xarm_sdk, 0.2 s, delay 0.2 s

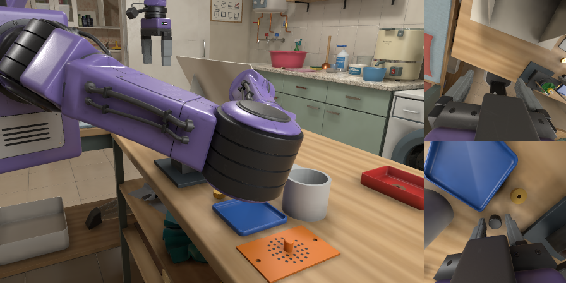R 437 -289 16, 0 0 -100, -55 84 0, 44. L 490 145 259, 0 0 -100, 0 -100 0, 94. Base. Camera -65 -711 328, 65 70 -31, 74 -68 2
right.set_servo_cartesian([436.8, -288.7, 16.3, -179.9, 0.0, -146.7])
right.set_gripper_position(394)
left.set_servo_cartesian([490.4, 145.2, 259.0, -180.0, 0.0, 0.0])
left.set_gripper_position(850)
base.move(0.0, 0.0, 0.0)

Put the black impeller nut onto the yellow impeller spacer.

right.set_servo_cartesian([437.0, -288.8, 17.5, -179.9, 0.0, -146.7])
right.set_gripper_position(0)
left.set_servo_cartesian([490.4, 145.2, 258.9, -180.0, 0.0, 0.0])
